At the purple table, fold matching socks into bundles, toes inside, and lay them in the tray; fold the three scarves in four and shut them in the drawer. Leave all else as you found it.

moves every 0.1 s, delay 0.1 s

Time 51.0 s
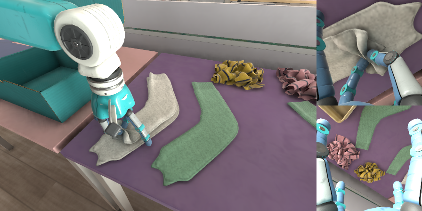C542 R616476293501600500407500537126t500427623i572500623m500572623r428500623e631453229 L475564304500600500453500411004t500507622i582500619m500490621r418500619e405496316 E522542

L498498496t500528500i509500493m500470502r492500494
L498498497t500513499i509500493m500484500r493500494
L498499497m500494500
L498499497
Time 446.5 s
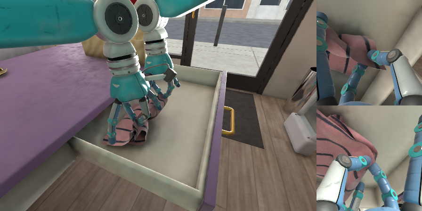C538 R502558343515598487574480436000t500494620i584500618m500507620r424500622e552475317 L487558312515598487574481435000t500506621i575500622m500493621r424500621e422497275 E485538

R513513493 L513513494499500499500
R513512493499500499500 L513512494
R513511494 L513512493499500499500
R512512494499500499500 L513512493
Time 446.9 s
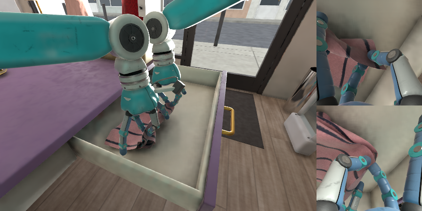C538 R508564340517598485574478436000t500494620i584500618m500507620r424500622e556477318 L493564309516598485574478436000t500506621i575500622m500493621r424500621e427500274 E485538

R512512494 L513512494500500498500
R513512493499500499500 L512512494499500498500
R513513493499500498500 L512513494
R512512494 L512512494
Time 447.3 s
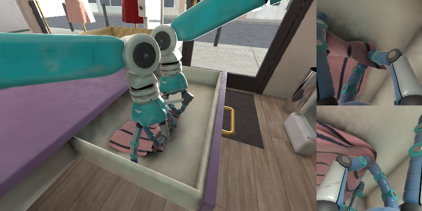C538 R514570337518597484573476436000t500494620i584500618m500507620r424500622e560480318 L499570307519597484573475436000t500506621i575500622m500493621r424500621e432504272 E485538

R511511494499500499500 L512511494500500499500
R508506496e502501500 L508506496
L502501498
hold
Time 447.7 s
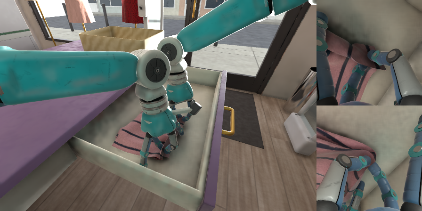C538 R518575335520597483573474437000t500494620i584500618m500507620r424500622e562483317 L503575305519597483573474436000t500506621i575500622m500493621r424500621e436506271 E485538

hold
hold
hold
R501500501500499499500 L503500500499499499500
R503501502499498498500 L507501500498497498500
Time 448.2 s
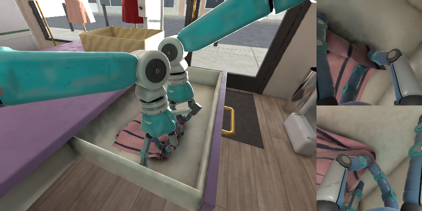C538 R519575336520596483573474437000t500494620i584500618m500507620r424500622e562482317 L503575305520597483573474436000t500506621i575500622m500493621r424500621e436506271 E485538

R504502502498497498500 L509502500498497498500
R504502502498497498500 L508502500498497498500
R504502503498497498500 L507502500498497497500
R504502503498497498500 L507502501499497497500
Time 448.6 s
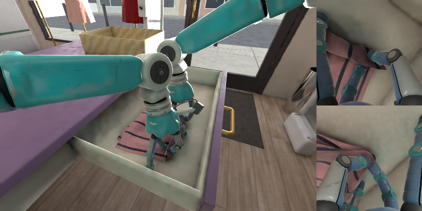C538 R520576337524595481575470441000t500494620i584500618m500507620r424500622e560484317 L507576305524595481575470441000t500506621i575500622m500493621r424500621e440507270 E485538

R504502502499497498500 L507502501499497498500
R504502502499497498500 L508502500498498498500
L505501499499499499500
hold
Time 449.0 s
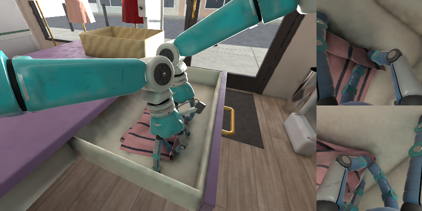C538 R522577338527594480576466445000t500494620i584500618m500507620r424500622e558486316 L510577305528594480576466444000t500506621i575500622m500493621r424500621e443508269 E485538

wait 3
L500499500
hold
L501499500
hold
hold
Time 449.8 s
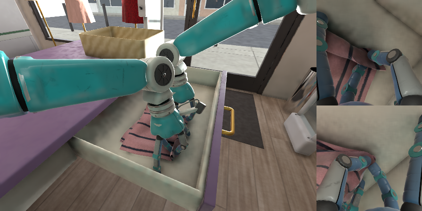C538 R522577338527594480576466445000t500494620i584500618m500507620r424500622e558486316 L510578305527594480576466444000t500506621i575500622m500493621r424500621e443508269 E485538

Lt500491494
Lt500510500
hold
Lt500511500
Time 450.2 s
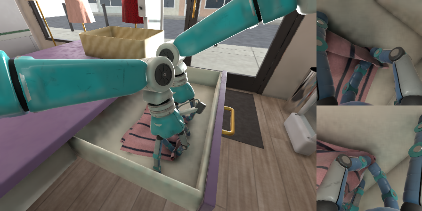C538 R522577338527594480576466445000t500494620i584500618m500507620r424500622e558486316 L510578306527594480576466444000t500515623i575500622m500504615r424500621e444508269 E485538

L500499499t500512500
hold
hold
Lt500502500
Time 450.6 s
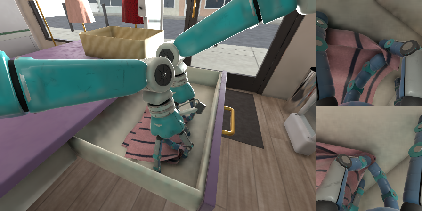C538 R522577338527594480576466445000t500494620i584500618m500507620r424500622e558486316 L510578305527594480576466444000t500528623i575500622m500520600r424500621e444508269 E485538

Lt500498499
Lt500497498
Lt500496498
Lt500497498
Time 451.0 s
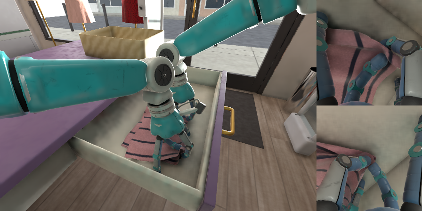C538 R522577338527594480576466445000t500494620i584500618m500507620r424500622e558486316 L510578305527594480576466444000t500527622i575500622m500520599r424500621e443508269 E485538

Rm500487492 Lt500497498
Rm500506500 Lt500498498
hold
Rm500506500
Rm500507500
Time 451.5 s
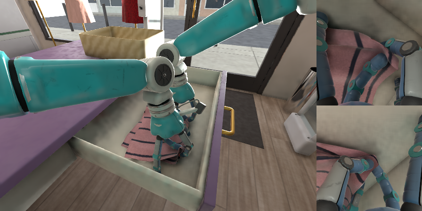C538 R522577338527594480576466445000t500503615i584500618m500515622r424500622e558486316 L510578305527594480576466444000t500524619i575500622m500520598r424500621e443508269 E485538

Rm500508500
Rm500509501
Rm500510501
Rm500507501
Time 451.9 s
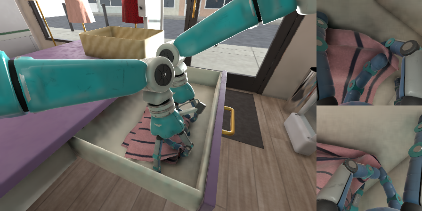C538 R522577338527594480576466445000t500512608i584500618m500523622r424500622e558486316 L510578305527594480576466444000t500524619i575500622m500520598r424500621e443508269 E485538

hold
hold
Lm500491510
hold
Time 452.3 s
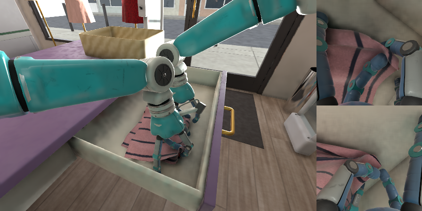C538 R522577338527594480576466445005t500512608i584500618m500530623r424500622e558486316 L510578305527594480576466444000t500524619i575500622m500520599r424500621e443508269 E485538

Lm500491510
Lm500490509
Lm500490507
Lm500491506
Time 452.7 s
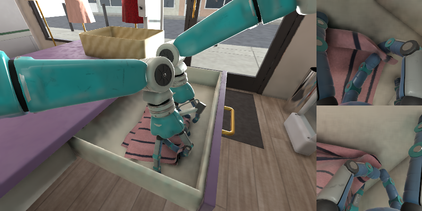C538 R522577338527594480576466445005t500512608i584500618m500530623r424500622e558486316 L510578305527594480576466444001t500524619i575500622m500509611r424500621e443508269 E485538

Lm500491505
Lm500490505
Lm500490505
Lm500490504
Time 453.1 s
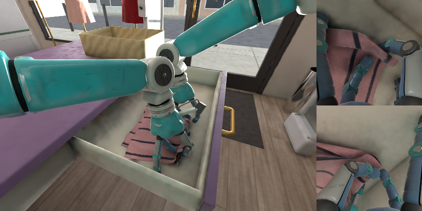C538 R522577338527594480576466445005t500512608i584500618m500530623r424500622e558486316 L510578305527594480576466444012t500524619i575500622m500498617r424500621e443508269 E485538

Lm500490504
Lt500502501m500490503
Lt500503502m500490503
Lt500503503m500490503
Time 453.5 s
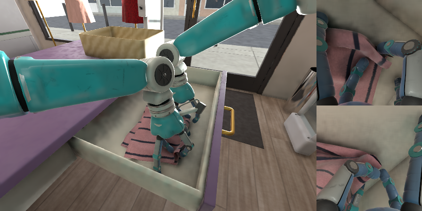C538 R522577338527594480576466445005t500512608i584500618m500530623r424500622e558486316 L510578305527594480576466444022t500525620i575500622m500489620r424500621e443508269 E485538

Lt500503503
Lt500503502
hold
hold
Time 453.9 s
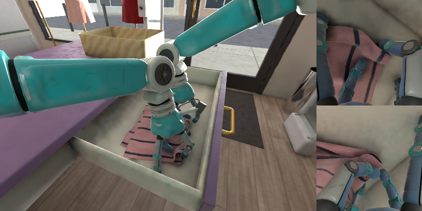C538 R522577338527594480576466445005t500512608i584500618m500530623r424500622e558486316 L510577305528594480576466444030t500529623i575500622m500486621r424500621e443508269 E485538

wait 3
R501492500 L500494499
R501486500 L501487499
R500483499 L501484499
R500483498 L501483499
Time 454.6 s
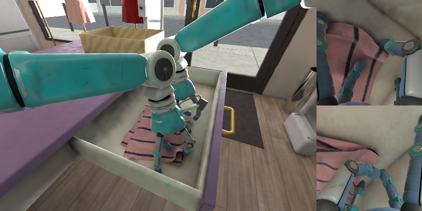C538 R522574338527594480576466445005t500512608i584500618m500530623r424500622e559484317 L510574305527594480576466444035t500529623i575500622m500481623r424500621e442507270 E485538

R500483500 L502483499
R500483500500501500500 L501482499
R499478501501503500500 L493478498501502501500
R498472505504506501500e507479504 L483473498503505502500e477488508
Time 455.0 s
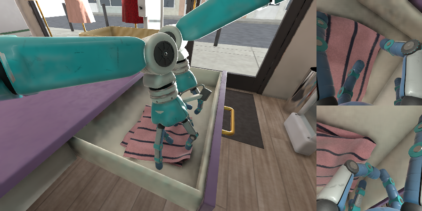C538 R522567338527594480576466444005t500512608i584500618m500530623r424500622e561479318 L510567305527594480576466444036t500529623i575500622m500480623r424500621e440505271 E485538

R497469506505509502500e508477504 L477468498505507503500
R496466507505511503500e511477503 L474466498505507503500
R496466507505511503500e510478502 L474466498505507503500
R496465508506510503500 L473465498505508504500
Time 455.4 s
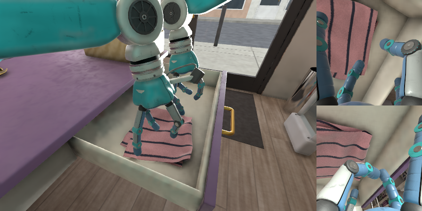C538 R520553342521596484568474431005t500512608i584500618m500530623r424500622e565470319 L500553305522596485571474435036t500529623i575500622m500480623r424500621e428499275 E485538

R496465508506510503500 L473465498505508504500
R497466508506511503500 L472466497504508503500
R497470507505513503500 L470470493504510503500
R497475505504514502500 L468475489504512504500
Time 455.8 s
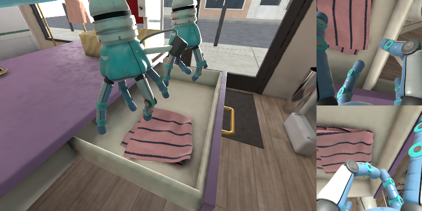C538 R518539346514598490556484419005t500512608i584500618m500530623r424500622e570460320 L487539304515598490563483424036t500529623i575500622m500480623r425500621e416491276 E485538

R497476505504516502500 L467476486504514504500
R498477505504516503500 L466477485503514503500
R498477505504516503500e506486498 L465478485503514503500
R498478504503516503500e503484498 L466478485503514504500
